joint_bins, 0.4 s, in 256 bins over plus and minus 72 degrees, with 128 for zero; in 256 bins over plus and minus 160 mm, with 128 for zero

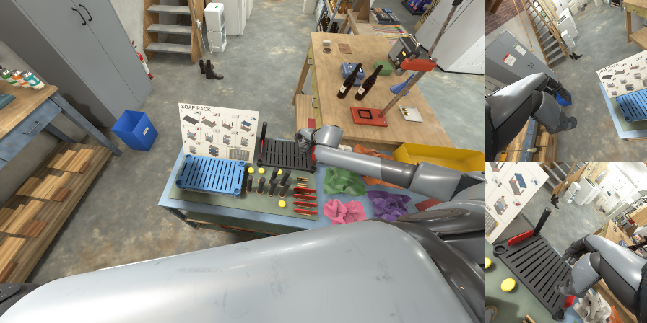R joints 13 72 -51 103 21 -37 67, 538 -363 217, 1 -1 -100, 100 -7 1, 48, tips 17 15 123, 26 79 125, 6 79 124, -13 40 66. L joints 24 74 25 122 79 -108 32, 466 388 700, 0 0 -100, -100 0 0, 20, tips 17 -21 123, 26 -71 125, 6 -44 75, -13 -40 67. Torso joints 917. Base. Head -10 59. Camera 117 -11 856, 51 -9 -86, -17 -99 0

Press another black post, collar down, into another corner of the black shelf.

118 124 127 147 109 118 133 128 128 128 128 128 128 128 128 128 128 128 128 128 128 128 128 128 128 128 128 53 128 128 128 128 128 128 128 128 128 128 128 128 128 128 128 128 128 128
